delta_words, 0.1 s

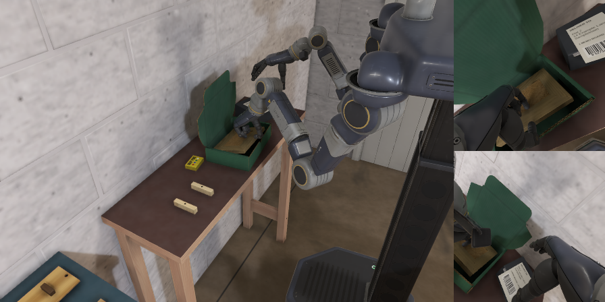R 136 565 1223, -25 97 6, -94 -26 24, 96, tips 15 -12 123, 21 106 124, 4 106 125, -13 107 122, -28 104 102. L 57 712 1060, 17 98 -9, 87 -19 -45, 17, tips 16 -23 108, 17 -66 110, 6 -45 63, -10 -43 56, -22 -42 51. Base. Camera 767, -2 58 81, 100 4 0

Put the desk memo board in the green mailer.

R right 0 L left 2 down 11 away 1 tipaway 0 close 15t499492496i503517489m500500500r500501500l501501501 B500500500
